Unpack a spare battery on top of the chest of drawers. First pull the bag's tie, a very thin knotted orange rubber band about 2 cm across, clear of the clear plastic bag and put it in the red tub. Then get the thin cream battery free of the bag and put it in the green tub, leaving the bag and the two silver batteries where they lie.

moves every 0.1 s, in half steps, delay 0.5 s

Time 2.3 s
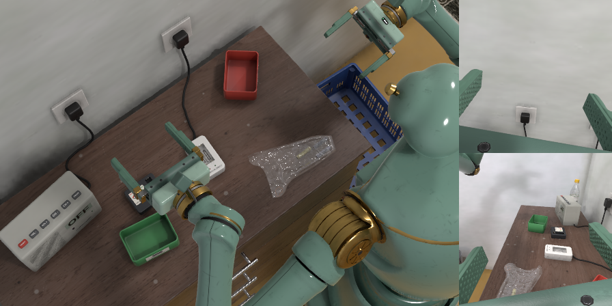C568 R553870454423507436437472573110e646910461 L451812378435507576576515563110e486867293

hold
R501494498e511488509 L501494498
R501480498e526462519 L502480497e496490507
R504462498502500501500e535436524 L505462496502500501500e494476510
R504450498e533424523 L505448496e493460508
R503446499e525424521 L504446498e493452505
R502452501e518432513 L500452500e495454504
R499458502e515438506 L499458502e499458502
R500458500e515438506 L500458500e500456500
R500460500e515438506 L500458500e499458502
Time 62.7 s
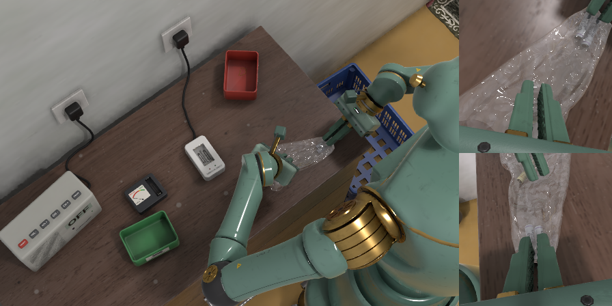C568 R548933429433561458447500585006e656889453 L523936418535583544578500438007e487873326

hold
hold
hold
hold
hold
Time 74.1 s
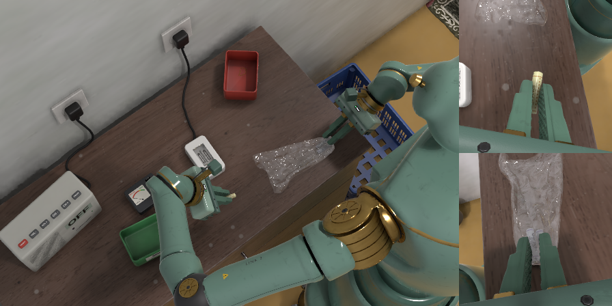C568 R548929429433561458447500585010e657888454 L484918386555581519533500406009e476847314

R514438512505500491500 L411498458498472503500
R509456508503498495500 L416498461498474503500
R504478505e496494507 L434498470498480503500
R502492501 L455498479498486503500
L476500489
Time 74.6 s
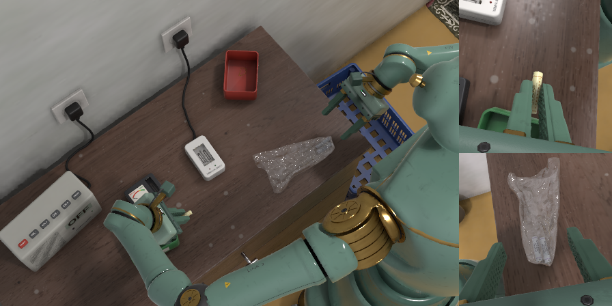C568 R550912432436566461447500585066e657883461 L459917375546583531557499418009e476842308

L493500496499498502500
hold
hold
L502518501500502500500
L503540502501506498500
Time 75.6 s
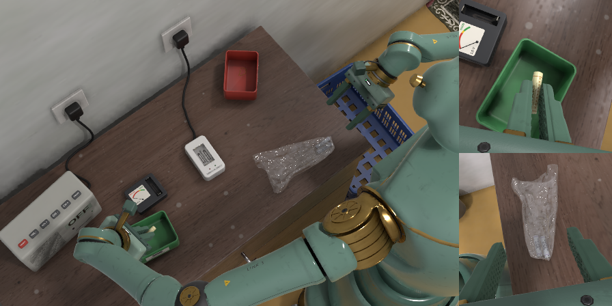C568 R552904433439569462447500585066e656879466 L441919366538585537570500429009e476843310

L500524500
L501514498
L500504500500500500510
hold
hold
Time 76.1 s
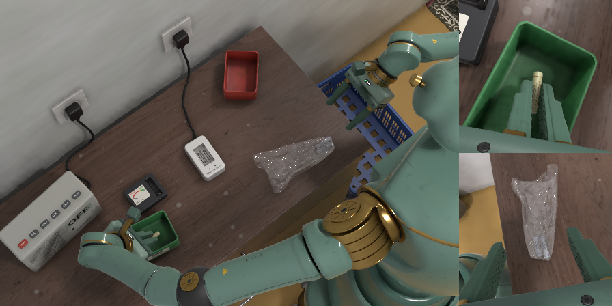C568 R552904433439569462447500585066e656879466 L441932367541583537566500425009e476852318

hold
hold
hold
L501476498
L501452498
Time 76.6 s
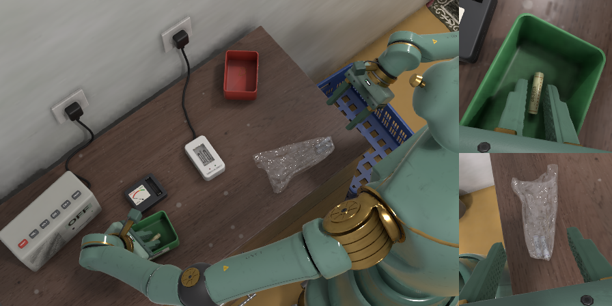C568 R552904433439569462447500585066e656879466 L441935367541583537566500425019e476854321

L500432500
L502422501500500500503
L501418498501498498500
L501416494502496497536
R500500500501500498500 L502414488507490492500
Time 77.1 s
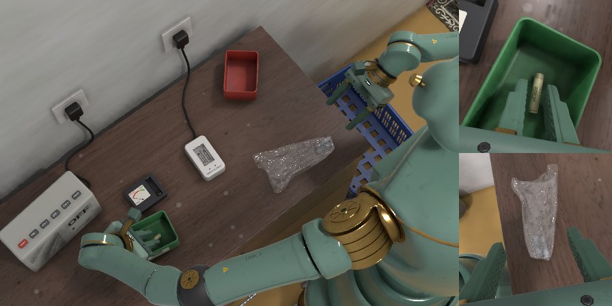C568 R552904433439569461447500585066e656879466 L441932367541584537566500425019e476853319

L505414480511484488500
L505430480511482488500
R501498498 L504450484509486492500
L502474492
L501492498504498498500
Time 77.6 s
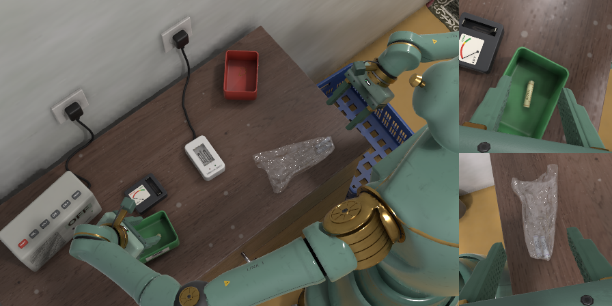C568 R552904433439569461447500585066e656879466 L442911366541583538568500427055e476841309

hold
hold
hold
hold
hold
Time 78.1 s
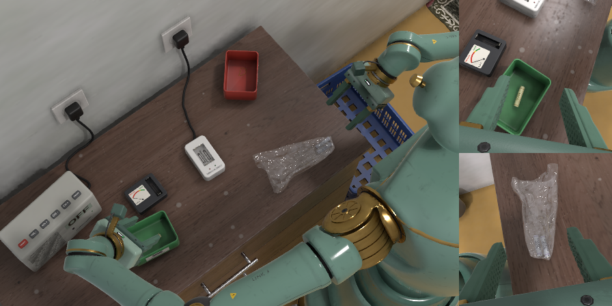C568 R552904433439570462447500585066e656879466 L442897363541577549576500435055e478832300

hold
hold
hold
hold
hold
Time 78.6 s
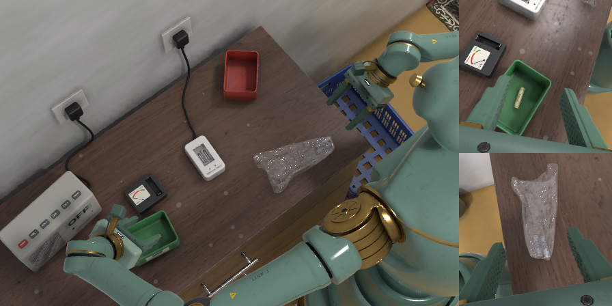C568 R552904433439570462447500585066e656879466 L442897363542576550576500435055e478832300

hold
hold
hold
hold
hold
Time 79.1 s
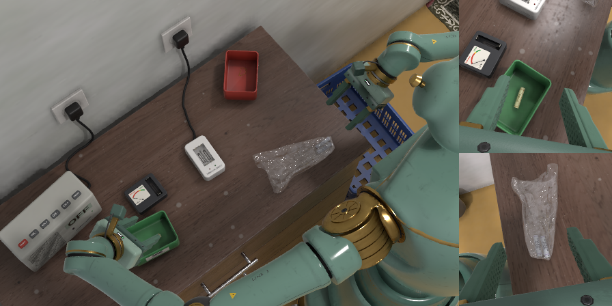C568 R552904433439570462447500585066e656879466 L442897363542576550576500435055e478832300

done
